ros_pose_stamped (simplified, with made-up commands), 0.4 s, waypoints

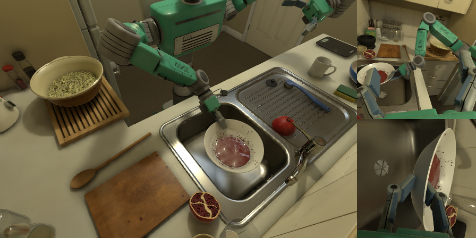R 555 -204 200, 80 8 -59, 58 -33 74, 6. L 500 89 546, -20 -98 -7, -91 15 39, 116. Base. Camera 818 -628 808, -51 37 -78, 58 82 1
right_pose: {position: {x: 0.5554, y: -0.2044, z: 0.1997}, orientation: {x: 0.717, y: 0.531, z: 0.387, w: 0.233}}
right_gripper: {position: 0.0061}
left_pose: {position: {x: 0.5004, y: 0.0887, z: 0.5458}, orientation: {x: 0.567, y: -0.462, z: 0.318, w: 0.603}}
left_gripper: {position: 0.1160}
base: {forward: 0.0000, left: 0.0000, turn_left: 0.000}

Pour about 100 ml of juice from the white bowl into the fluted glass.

right_pose: {position: {x: 0.5461, y: -0.2015, z: 0.2269}, orientation: {x: 0.715, y: 0.527, z: 0.390, w: 0.242}}
right_gripper: {position: 0.0003}
left_pose: {position: {x: 0.5001, y: 0.0886, z: 0.5459}, orientation: {x: 0.567, y: -0.462, z: 0.318, w: 0.603}}
base: {forward: -0.0003, left: 0.0000, turn_left: 0.000}
